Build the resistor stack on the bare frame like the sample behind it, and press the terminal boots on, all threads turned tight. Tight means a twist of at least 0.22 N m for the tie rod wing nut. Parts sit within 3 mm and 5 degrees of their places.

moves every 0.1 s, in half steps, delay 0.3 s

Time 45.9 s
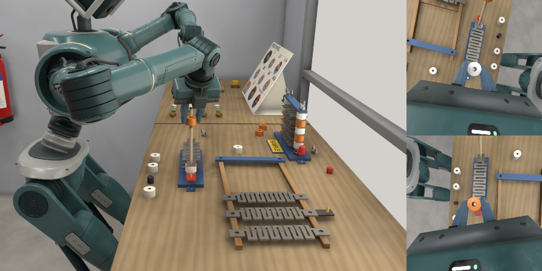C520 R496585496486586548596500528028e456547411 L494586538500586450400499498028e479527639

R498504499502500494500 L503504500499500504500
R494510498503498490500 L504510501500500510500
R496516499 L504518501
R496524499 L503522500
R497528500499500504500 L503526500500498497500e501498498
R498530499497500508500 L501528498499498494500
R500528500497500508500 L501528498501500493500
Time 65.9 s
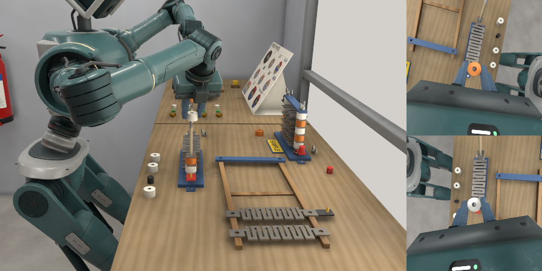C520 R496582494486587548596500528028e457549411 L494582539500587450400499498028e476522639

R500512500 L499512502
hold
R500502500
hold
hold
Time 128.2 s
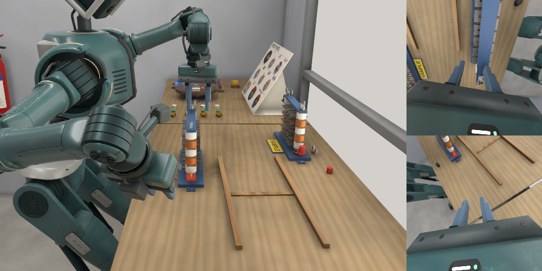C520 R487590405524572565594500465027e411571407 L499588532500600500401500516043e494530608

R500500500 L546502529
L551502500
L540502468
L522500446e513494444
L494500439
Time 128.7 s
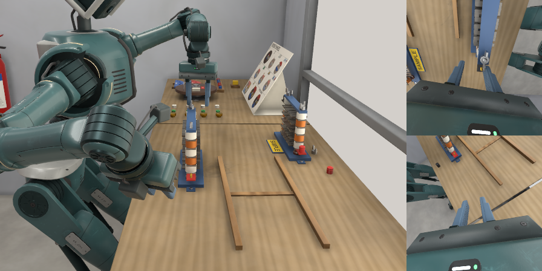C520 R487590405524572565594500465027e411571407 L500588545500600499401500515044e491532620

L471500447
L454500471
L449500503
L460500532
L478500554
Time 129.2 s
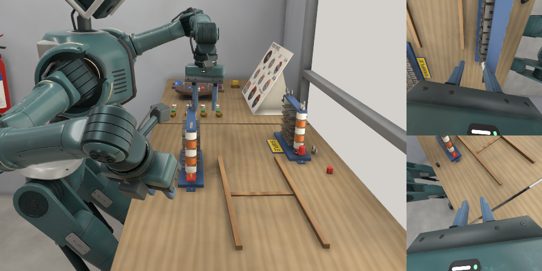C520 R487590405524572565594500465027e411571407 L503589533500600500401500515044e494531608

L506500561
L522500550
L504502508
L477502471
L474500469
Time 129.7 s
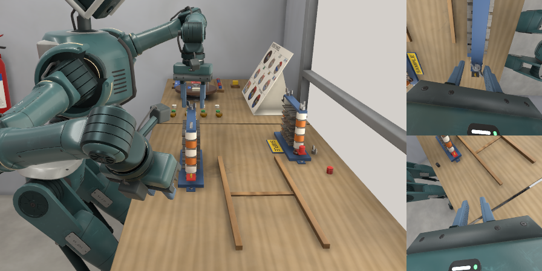C520 R487590405524572565594500465027e411571407 L496589541500600499401500515044e492531617

hold
L498500499
L500500500500500500460
L501500498500500500460
L500500500500500500460
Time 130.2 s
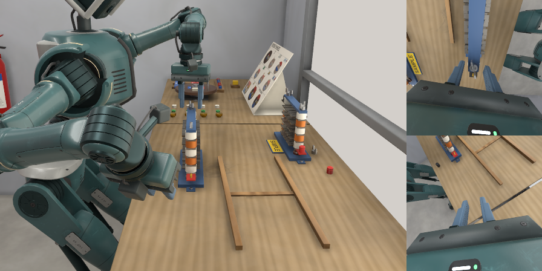C520 R487590405524572565594500465027e411571407 L493589539500600500401500515044e492531615

hold
L500500500
hold
hold
hold
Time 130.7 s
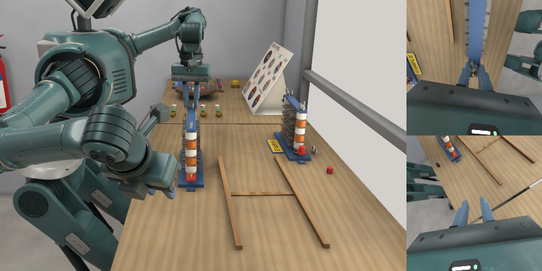C520 R487590405524572565594500465027e411571407 L494589539500600499401500515017e492531615

L499500502500508500500
L499500502500544500500e502504501
L499500502500586500500
L499500502500606500500
L500500500500610500500
L500500500502610501500
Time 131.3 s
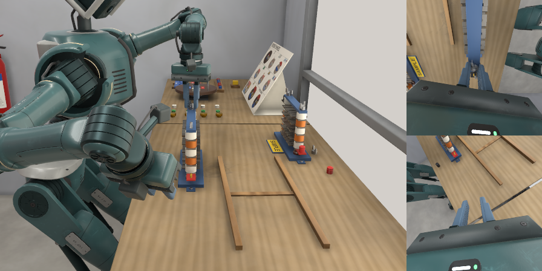C520 R487590405524572565594500465027e411571407 L494589539500600499404500528017e493531615

L500500500500610500500
L498500499500610500500e506518499
L498500499500604500500
L498500499500568500500
hold
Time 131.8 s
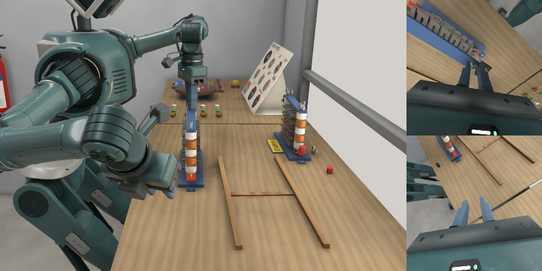C520 R487590405524572565594500465027e411571407 L494589539500600500469500595017e495538615

hold
hold
L498500499499504502527
hold
L500500500500502500500
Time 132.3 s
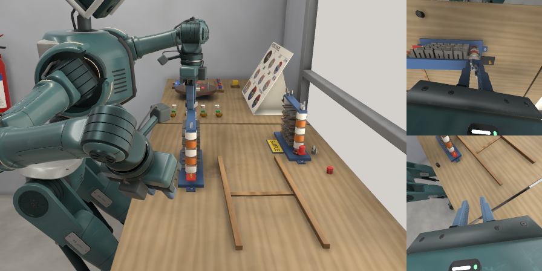C520 R487590405524572565594500465027e411571407 L494589539500600500517500598017e496540614

hold
hold
hold
hold
hold
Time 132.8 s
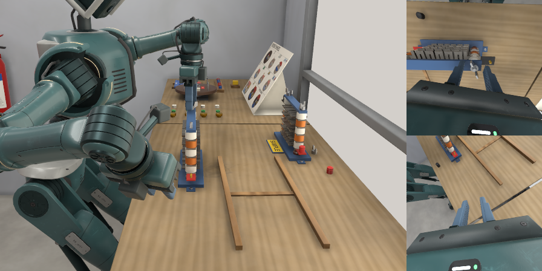C520 R487590405524572565594500465027e411571407 L494589539500600500519500598044e496540614

L500490500
L500470500
L500446500500500500492
L498424499
L500422500
L500436500
L500460500
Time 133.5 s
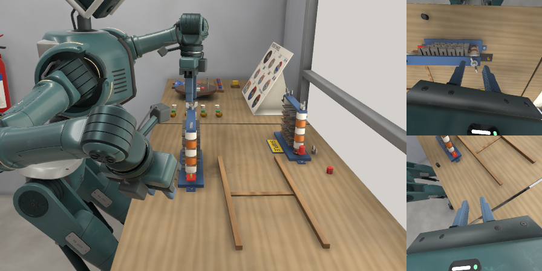C520 R487590405524572565594500465027e411571407 L494581539500600500519500598036e495537614

L500482500
hold
hold
hold
hold
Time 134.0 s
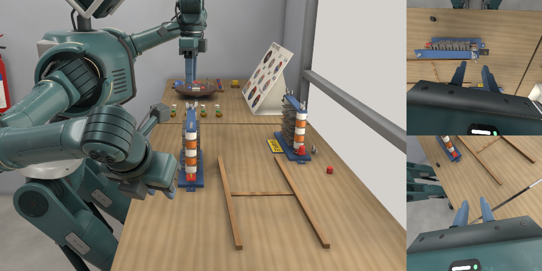C520 R487590405524572565594500465027e411571407 L494569539500600500519500598036e493531613

R500496500 L500496500e497490500
R500482500e497482500 L500484500e497476500
R500468500e497468500 L500470500e499466502
R500466500e497464500 L500466500e500466500
R500476500e499474502 L500476500e500476500
L500490500
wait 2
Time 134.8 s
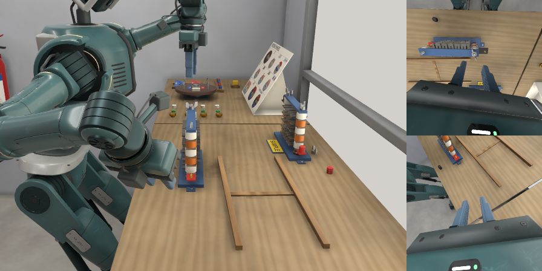C520 R487585405524572565594500465027e411565407 L494564539500600500519500598036e493525613

hold
hold
B499500503
B498498508
B496497516
B495495524
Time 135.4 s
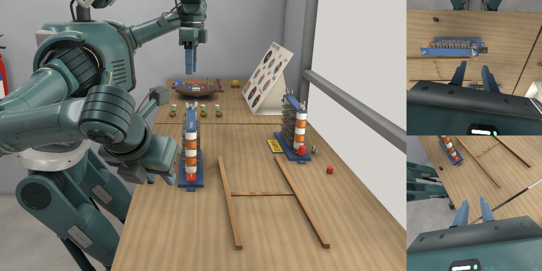C520 R487584405524572565594500465027e411564407 L494562539500600500519500598036e493523613

B494494531
B492492537
B491491544
B490489551
B489488557
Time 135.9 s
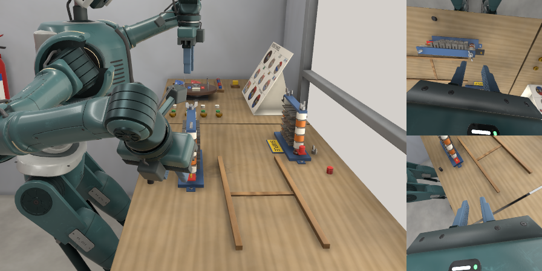C520 R494583409520572566596500472027e418564405 L491562543500600500512500599036e485523616

L500500500 B488487562
B487486566
B486485571
B485485575
B485484578
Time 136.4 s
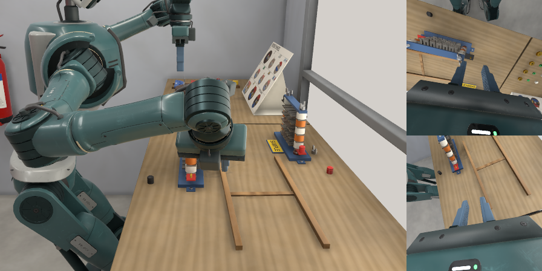C520 R512584421506572569600500491027e439564403 L484562552500600500493500600036e464523623

B484483581
B484482583
B484482585
B484482585
B483482586
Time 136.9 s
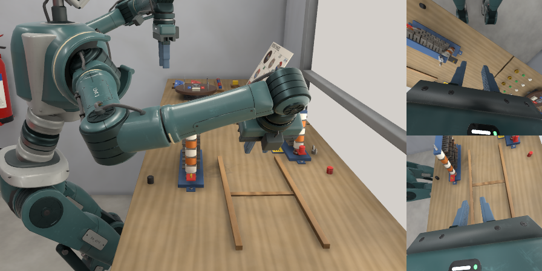C520 R534583444487572568598500519027e469564406 L470562563500600500465500594036e431523625

B483482585
B483482584
B484482582
B485483580
B485484577
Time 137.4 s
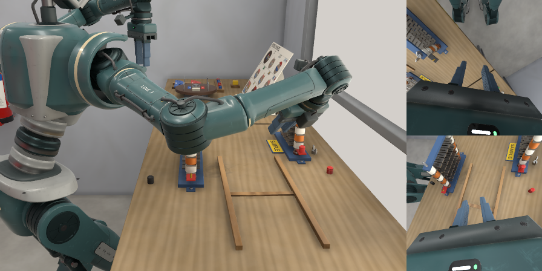C520 R550583477466572560587500549027e499564420 L452562569500600500438500578036e396523617

B486485573
B487486569
B487486565
B488488559
B489489553
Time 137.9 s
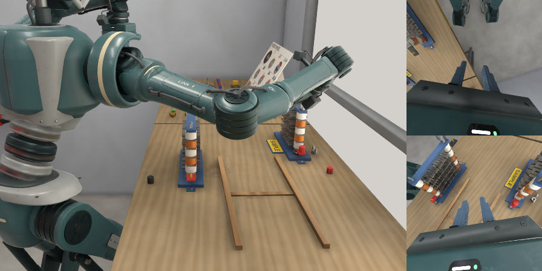C520 R554583510450572548570500572027e523564441 L434562570500600500418500557036e367523599

B491490547
B492491542
B493493535
B494495527
B496496520
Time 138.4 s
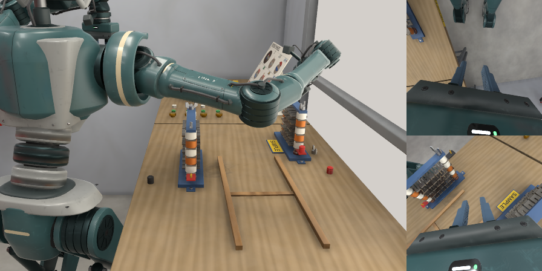C520 R552583534441572536553500585027e535564460 L422562568500600500408500538036e349523581

B497498513
hold
hold
hold
hold
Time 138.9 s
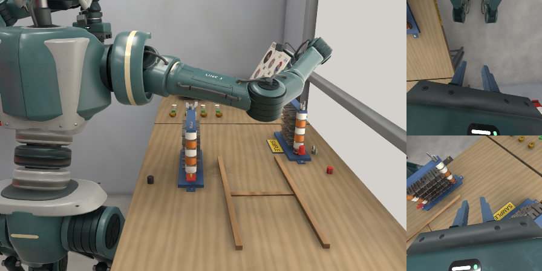C520 R549584545438572531545500590027e539564470 L416562566500600500404500529036e343523573

hold
hold
R515510484502504501500
R533520468500510503500e491496473
R551530451502516504500e488490463
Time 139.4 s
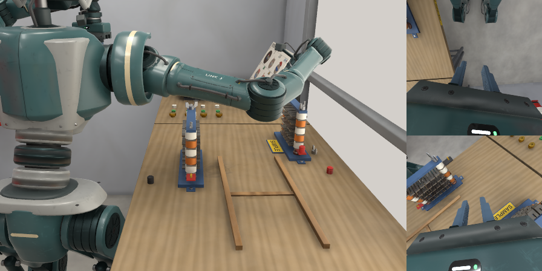C520 R549583545438572531545500590027e539564470 L416562566500600500404500529036e343523572

R561538441502520504500e487496464
R571542436502524504500e488502470
R574546438503526502500e492508481
R575546457500530500500
R574548477497534495500
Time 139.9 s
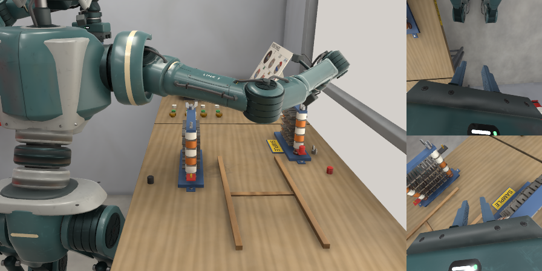C520 R558589535440570538554500584027e537563463 L416562566500600500404500529036e343523572

R571548497493534492500
R567546512491536493500
R566544519489536491500
R565542518489536491500
R558540523491532493500
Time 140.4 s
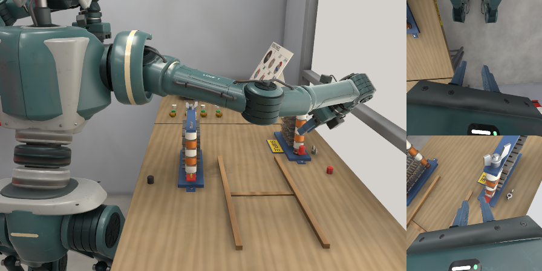C520 R580603526456572553577500564027e537564462 L416562566500600500404500529036e343523572

R548536530492528497500e510504533
R534530544500522500500
R518526558506516502500
R506520566510512503500
R501516567512508504500
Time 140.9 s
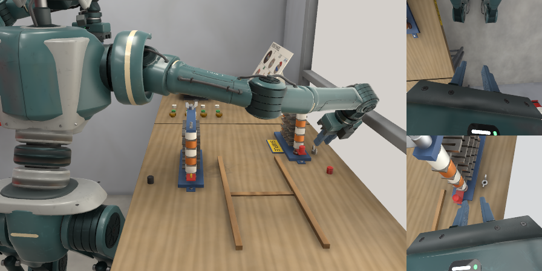C520 R595614532475578557592501539027e539563469 L416562566500600500404500529036e343523572

R500512558512506504500
R500510546509504502500e508478532
R500508526504504501500e505478519
Re504486511
hold
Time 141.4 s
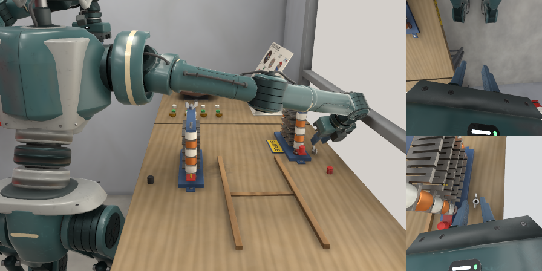C520 R596618547478572566595500531027e542562479 L416562566500600500404500529036e343523572

hold
hold
R499510502e503486510
R495522503e504478524
R496528505e504480531
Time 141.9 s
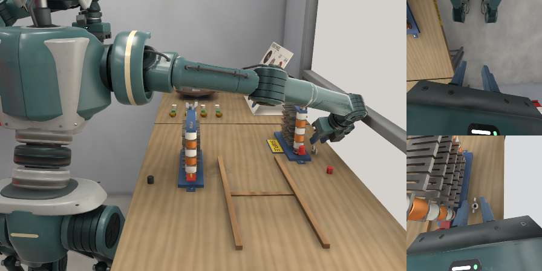C520 R597619550479571567596500529027e543559482 L416562566500600500404500529036e343523572

R499526502
R500528500
R500524500
R500516500
hold
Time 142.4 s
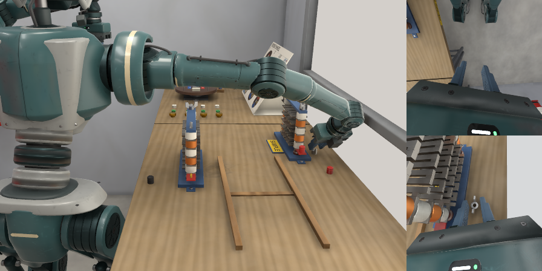C520 R596625551479571567596500529027e543555488 L416562566500600500404500529036e343523572

hold
R500500500500500500473
R500500500
hold
hold
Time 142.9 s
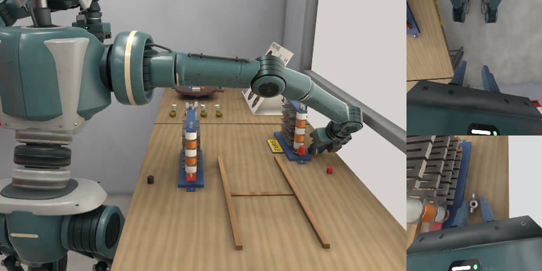C520 R596627551479571567595500530026e544555492 L416562566500600500404500529036e343523572

hold
hold
R500496500
R500482497
R501468493
R502460478498498499500
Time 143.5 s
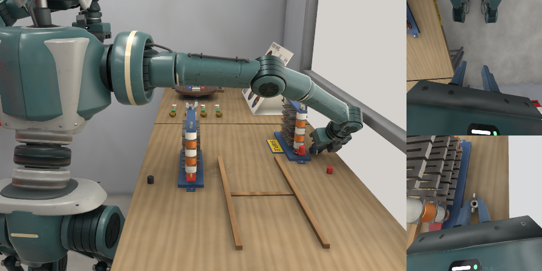C520 R596627551479571567595500530016e544555492 L416562566500600500404500529036e343523572

R502460458494496498500e497496449 Le500500500
R504464434488494496500
R500468419484490495500
R489466423488484496500
R475466437494480498500
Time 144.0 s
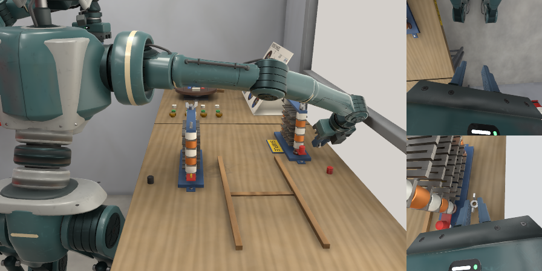C520 R596619545479573565595500531016e543555481 L416562566500600500404500529036e343523572

R461464459502474501500
R449460475508470503500
R440460483511466506500
R437458483511466509500
R437458486510466510500
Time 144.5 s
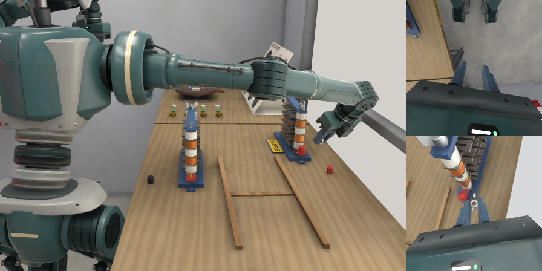C520 R590610528470577556588500547016e540552468 L416562566500600500404500529036e343523572

R435456492508466509500e492500481
R430456508505466507500e494502485
R426454526502468504500
R427454547500472500500
R430458557500476497500
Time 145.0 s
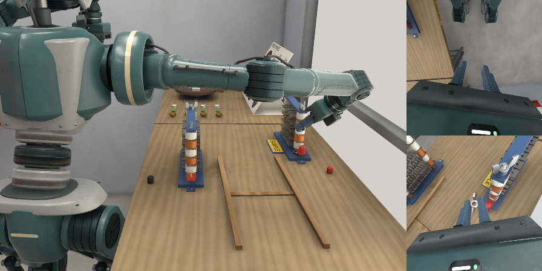C520 R573598525449570550569500572016e537551460 L416562566500600500404500529036e343523572

R435462561498478496500
R443464557497482498500
R455472544498486499500
R468480531500490497500
R482490516
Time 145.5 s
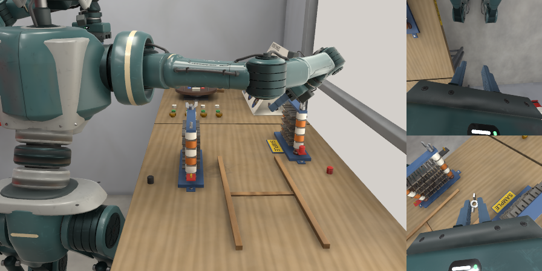C520 R555587539440571535550500586016e538549462 L416562566500600500404500529036e343523572

hold
hold
hold
hold
hold
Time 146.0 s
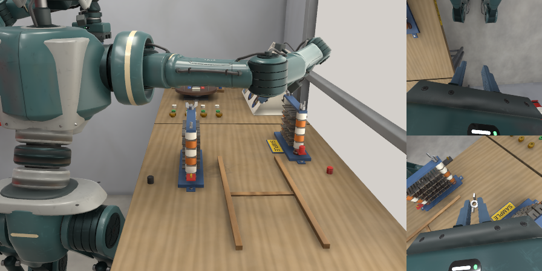C520 R549584544439573531545500589016e539549466 L416562566500600500404500529036e343523572

B501501496
B502502490
B504504482
B506505474
B508507467
B509508460
B511509454
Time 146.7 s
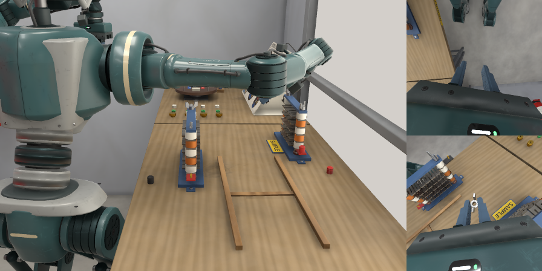C520 R550584541440572533548500588016e538549463 L418562566500600500405500532036e344523575

B512510447
B514512441
B515513436
B516514432
B517514427
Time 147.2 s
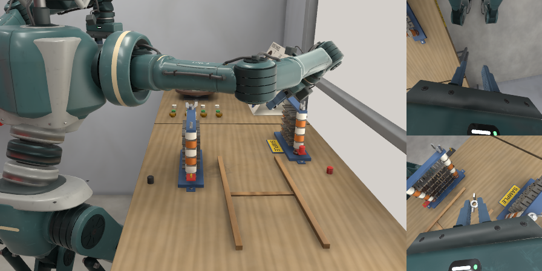C520 R553584524445572542561500579016e529549449 L426562569500600500411500546036e356523589

B518515423
B519515420
B519516418
B520516416
B520516415
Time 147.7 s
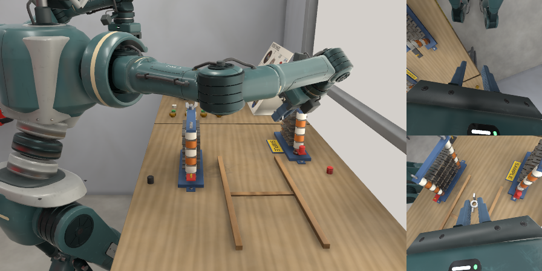C520 R553584495458572555579500561016e510549428 L442562571500600500426500567036e379523609

B521516415
B520517415
B520516415
B520516417
B519515420
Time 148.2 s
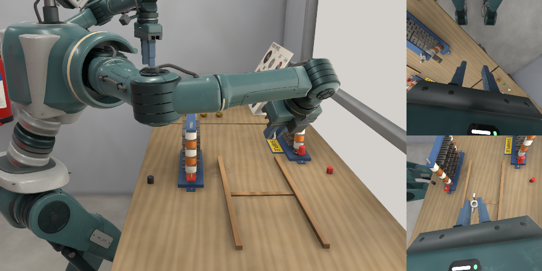C520 R544584465475572564593500537016e481549411 L459562569500600500448500585036e412523624

B518515423
B517514426
B516514430
B515513435
B514512440
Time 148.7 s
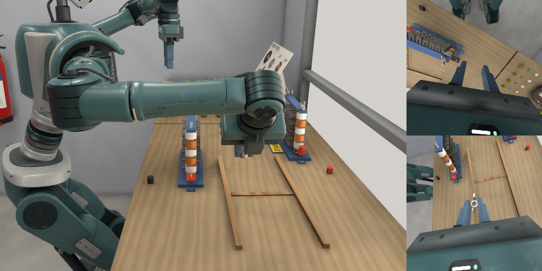C520 R523584434498572569600500504016e449549404 L477562560500600500479500598036e447523628

B513511446
B511510452
B509508459
B508507466
B507505473
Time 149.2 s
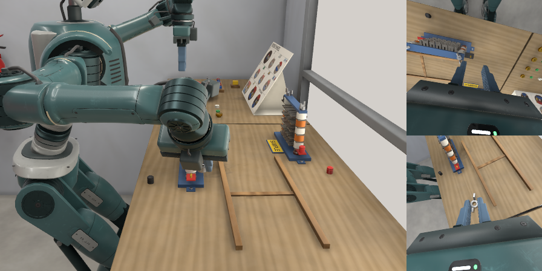C520 R502584417514572568598500480016e424549405 L487562551500600500502500600036e474523623

B505504480
B502502487
hold
hold
hold
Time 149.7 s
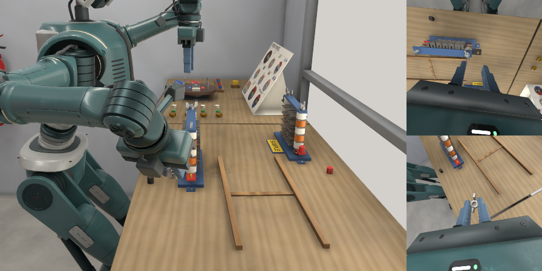C520 R491584411522572565595500469016e412549408 L492562545500600500514500599036e488523619

hold
hold
R497506520500494500500
R495514542500488500500
R492520565500482500500
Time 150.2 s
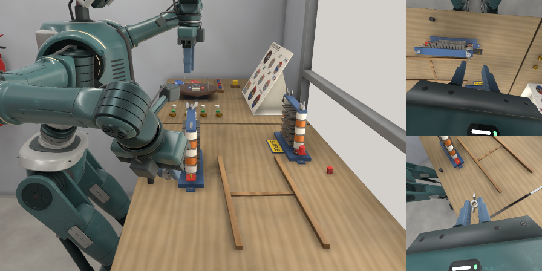C520 R490584410522572565595500468016e411549408 L492562545500600500515500599036e488523618

R490524581503476500500
R490524594503474500500
R493522599502474501500
R496516602500476500500
R501508602501478498500e522510495
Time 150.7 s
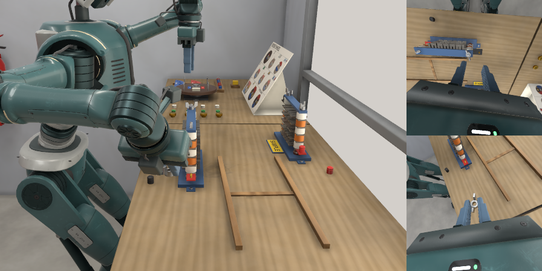C520 R488588423514572568598500480016e409549409 L492562545500600500515500599036e488523618

R505500603503480500500
R509496601502480501500
R512492601502482501500
R515488601501484498500
R516486599501484498500
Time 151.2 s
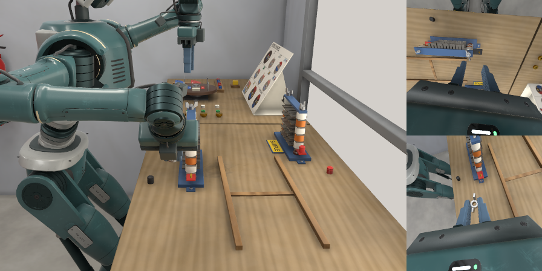C520 R488591447501572570600500500016e414550408 L492562544500600500515500599036e488523618

R516482596500484500500
R516474586502484501500
R517466575503484500500
R515464552503486500500
R511468529500490500500
